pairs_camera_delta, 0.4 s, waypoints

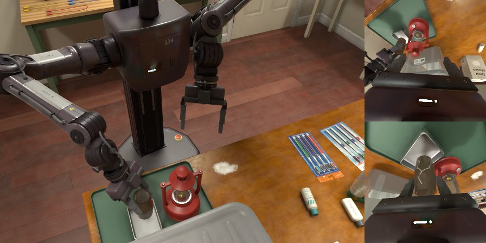R -117 237 870, 45 74 50, 38 -67 64, 57. L 57 15 858, -7 96 26, 99 10 -9, 100. Base. Camera 915, 1 -69 -72

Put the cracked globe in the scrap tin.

R: position x=+2 y=+7 z=-7 rotation rx=-0.4 ry=-0.3 rz=-0.3 grip=-5 | L: position x=+0 y=+0 z=-1 rotation rx=-0.6 ry=+0.2 rz=+0.1 | base forward=+0 left=+0 turn_left=+0.0
